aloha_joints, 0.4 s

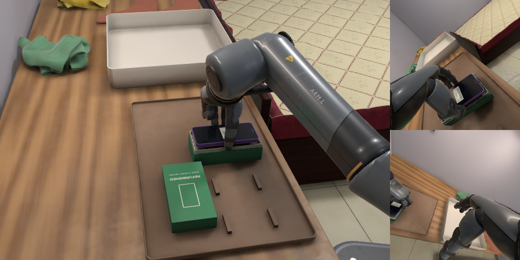R joints 76 69 -29 107 -104 103 -132, 503 -148 321, 0 0 -100, 100 0 0, 96, tips 17 -13 122, 29 106 123, 6 107 125, -18 107 121. L joints 48 51 -38 106 85 -71 -21, 571 85 59, -2 -1 -100, -28 96 -1, 55, tips 17 -11 123, 27 -82 125, 6 -82 125, -13 -42 57. Torso joints 533. Base. Camera 554 759 547, 9 -80 -59, -99 -12 1
[0.833, 0.885, -0.665, 1.847, 1.491, -1.247, -0.364, 0.57, 0.017, -0.011, 0.123, 0.027, -0.082, 0.125, 0.006, -0.082, 0.125, -0.013, -0.042, 0.057, 1.331, 1.204, -0.513, 1.859, -1.811, 1.803, -2.312, 1.00, 0.017, -0.013, 0.122, 0.029, 0.106, 0.123, 0.006, 0.107, 0.125, -0.018, 0.107, 0.121, 0.533, 0.000, 0.000, 0.000]

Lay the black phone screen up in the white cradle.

[0.830, 0.877, -0.669, 1.831, 1.496, -1.245, -0.374, 0.42, 0.018, -0.022, 0.123, 0.027, -0.077, 0.125, 0.006, -0.077, 0.124, -0.013, -0.041, 0.058, 1.331, 1.203, -0.514, 1.858, -1.812, 1.802, -2.313, 1.00, 0.017, -0.013, 0.122, 0.029, 0.106, 0.124, 0.006, 0.107, 0.125, -0.018, 0.107, 0.121, 0.533, 0.000, 0.000, 0.000]
